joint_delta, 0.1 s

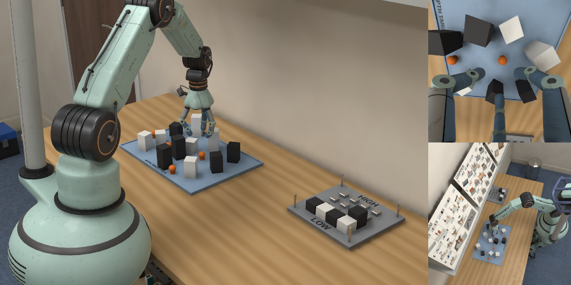R joints -28 44 87 -4 46 53, 496 269 120, 0 -1 -100, 92 -39 0, 53, tips 0 -34 146, 30 17 146, -30 18 147. Torso joints 315. Base. Camera -468 -1102 897, 54 72 -44, 79 -61 -3

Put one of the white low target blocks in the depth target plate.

R452529447501525566499t500500500i500500500m500500500
